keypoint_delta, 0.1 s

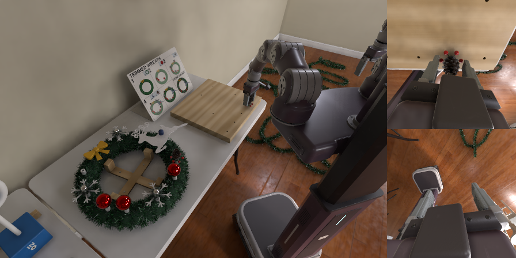R 863 587 1020, 0 100 0, 96 0 28, 94. L 336 843 1110, 0 100 -1, 69 1 72, 57. Base. Camera 1652, 0 70 72, 100 0 0

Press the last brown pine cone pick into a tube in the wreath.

R500500500500500501500500501 L500500500472500471527500529 B500500500
